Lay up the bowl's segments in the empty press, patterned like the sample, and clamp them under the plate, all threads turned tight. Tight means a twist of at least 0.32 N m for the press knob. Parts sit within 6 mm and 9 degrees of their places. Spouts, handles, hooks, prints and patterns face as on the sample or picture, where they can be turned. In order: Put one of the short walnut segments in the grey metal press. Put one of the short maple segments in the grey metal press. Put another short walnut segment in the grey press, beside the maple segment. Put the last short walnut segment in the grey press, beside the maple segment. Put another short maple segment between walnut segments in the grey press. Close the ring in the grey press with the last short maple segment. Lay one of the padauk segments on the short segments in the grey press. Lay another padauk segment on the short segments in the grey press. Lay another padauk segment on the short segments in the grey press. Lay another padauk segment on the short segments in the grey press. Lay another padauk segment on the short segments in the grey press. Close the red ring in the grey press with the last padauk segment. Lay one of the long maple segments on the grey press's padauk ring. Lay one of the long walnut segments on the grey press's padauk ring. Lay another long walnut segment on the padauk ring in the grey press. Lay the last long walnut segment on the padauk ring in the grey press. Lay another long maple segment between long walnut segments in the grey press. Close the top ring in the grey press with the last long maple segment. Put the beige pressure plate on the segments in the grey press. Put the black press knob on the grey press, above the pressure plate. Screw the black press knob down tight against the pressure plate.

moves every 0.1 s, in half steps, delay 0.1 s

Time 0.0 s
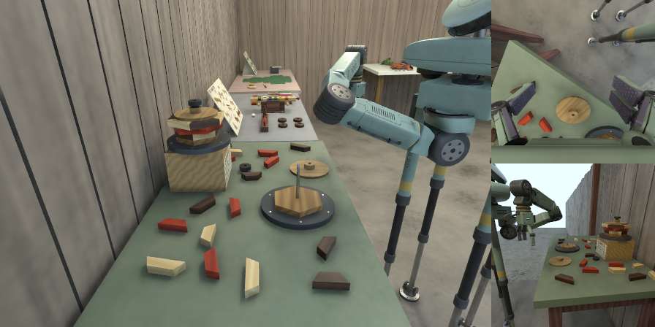C524 R599588545500600500553500415120e560553468

hold
R500494500
R500480500e500482500
R500468500e500466500
R500466500e498462500
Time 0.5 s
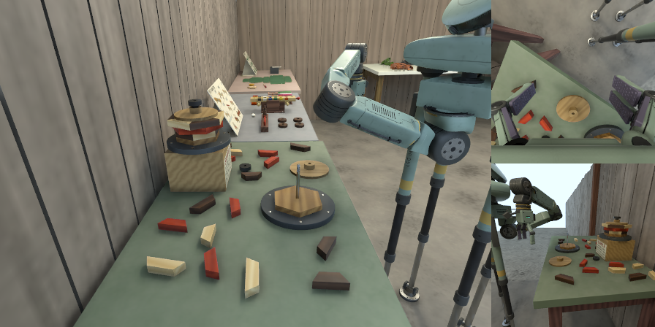C524 R599584546500600500553500415120e560549468

R500478500e498478500
Re500490500
hold
hold
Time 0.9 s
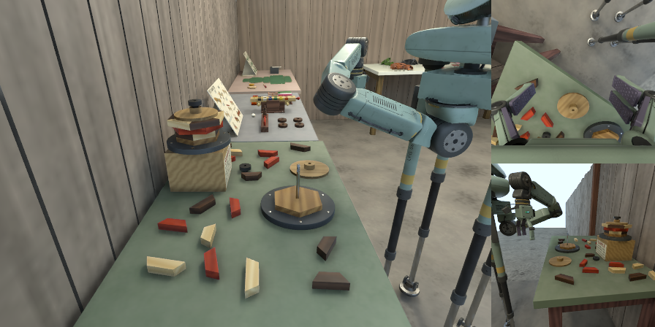C524 R600581546500600500553500415120e560546468

hold
B500499499
B501495495
B503488488
B505480481
B507473475
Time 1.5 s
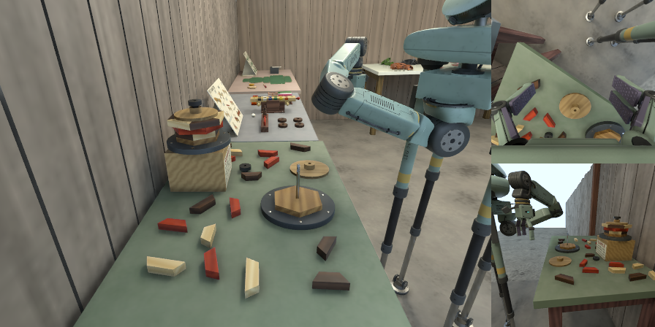C524 R598581550500600500551500414120e556546476

B508468471
B508464467
B508461464
B509461463
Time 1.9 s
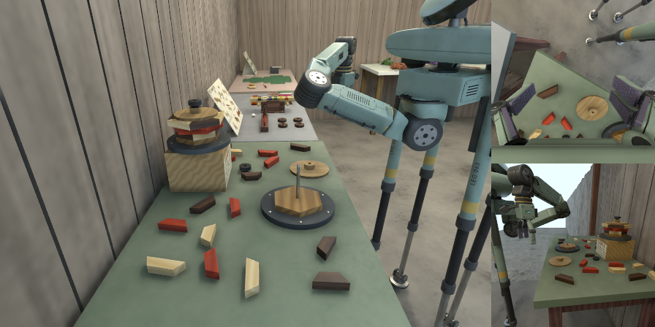C524 R593581569500600500543500410120e544546501

B509461463
B508463465
B508465467
B507471472
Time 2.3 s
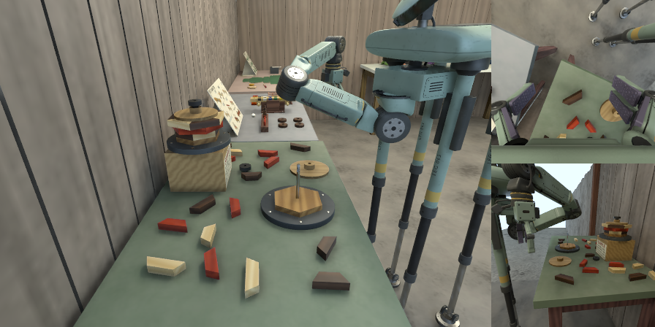C524 R590581592500600500533500406120e534546529

B506476477
B504483484
B502490490
hold
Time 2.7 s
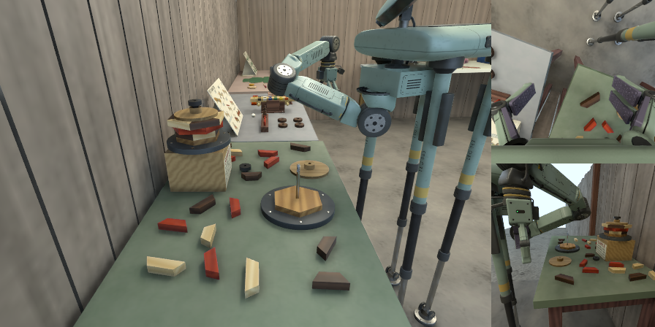C524 R590581605500600500527500404120e530546543

hold
hold
hold
hold
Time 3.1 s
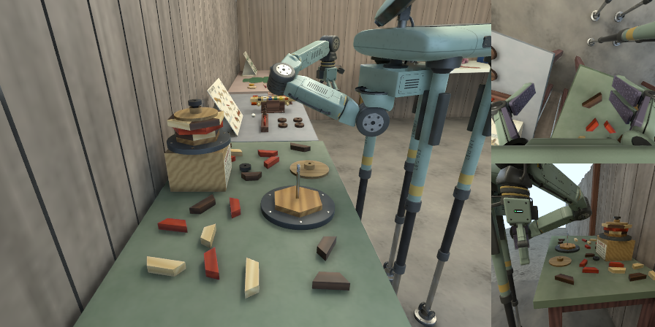C524 R590581606500600500526500404120e530546543

R483506480500502500460
R463514458500502500460
R444522439500504500460e471518415
R436524429500506500460e476510390
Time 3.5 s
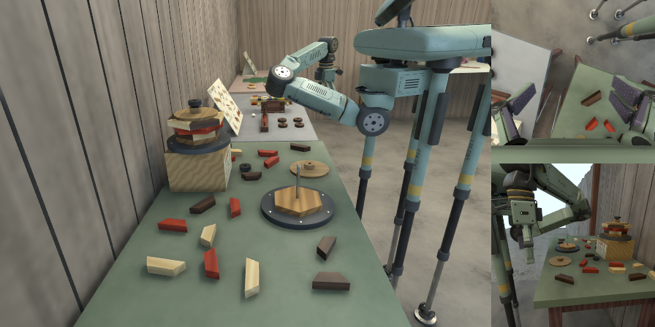C524 R585583600500600500525500403114e526549533

R432524424500506500460e484506377
R430524422500506500460e493510374
R432524424498504501460e503510377
R432524424498504501463e516506377
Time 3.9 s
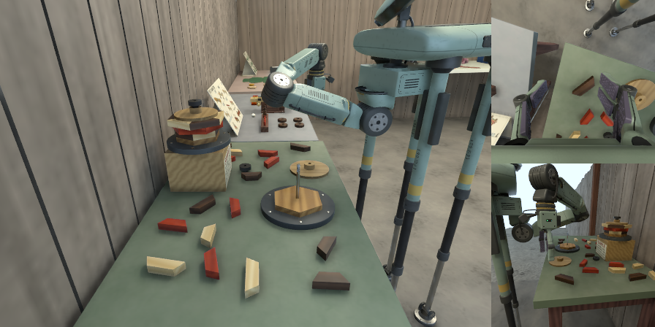C524 R570589583500600501521501402079e524551505

R430524422498506501500e529498372
R430524422498506501500e532510382
R432524424498506501500e539512390
R430524424e545516396
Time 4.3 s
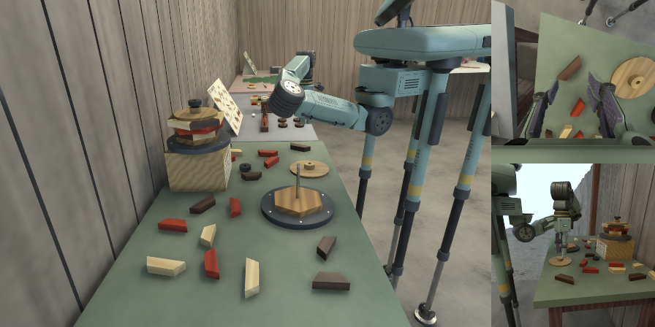C524 R554594566500600500517500401047e531554478

R430524422498504501500e554508402
R430524424498506501500e555508412
R430524424499506503500e560502421
R432524424500506500500e556512433
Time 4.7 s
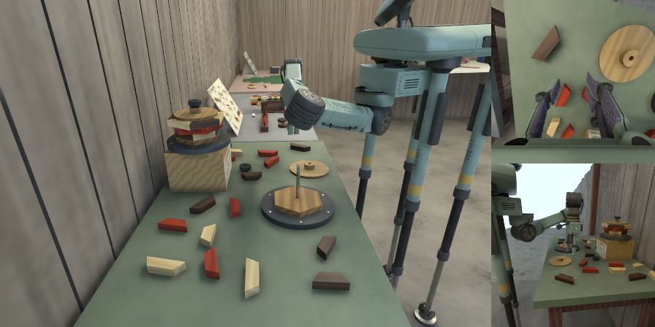C524 R539600549501600500513500401047e543556459

R430524422500506500500e556508439
R428524423499506503500e554502448
R430524422499504503500e545512458
R430526422498504501500e533526466
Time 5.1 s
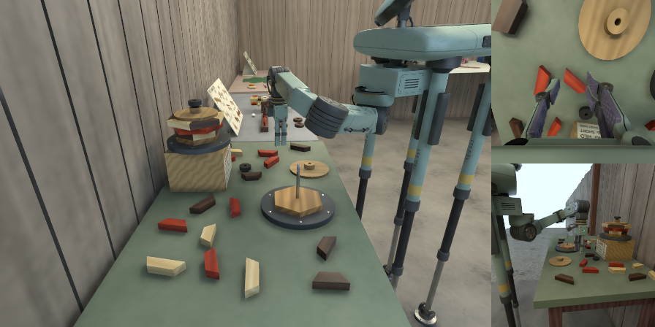C524 R524605532500600500509500400047e554559447

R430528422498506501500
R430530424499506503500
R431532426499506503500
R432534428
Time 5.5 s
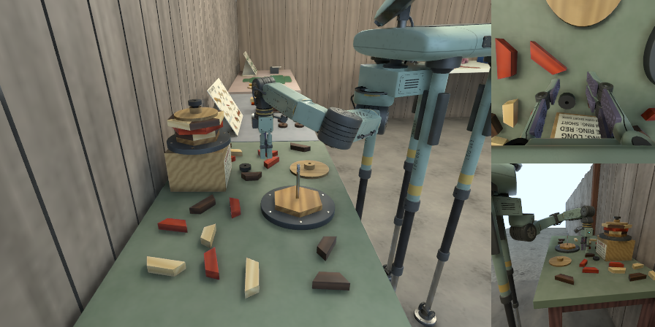C524 R509611515500600500505500400047e560566441

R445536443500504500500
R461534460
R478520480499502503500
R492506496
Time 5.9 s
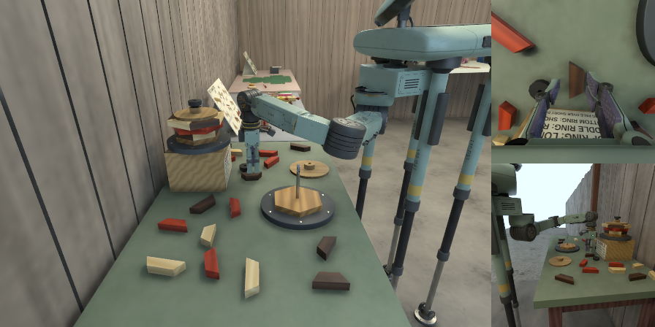C524 R499619504501600501502501400047e561570440

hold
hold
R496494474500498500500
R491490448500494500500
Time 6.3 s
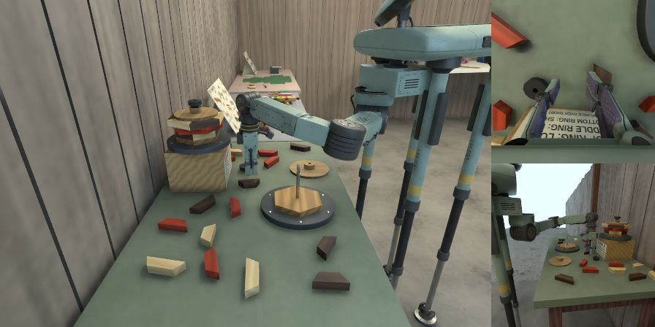C524 R498619504500600500502500400047e562570439

R489496436500492500500
R489504441500492500500
R492506465
hold
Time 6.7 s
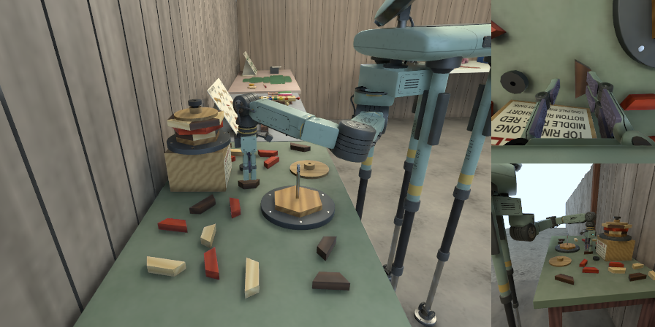C524 R496618491500600500507500400047e567571436

R500500500
hold
R499500498
R502502493500498500500
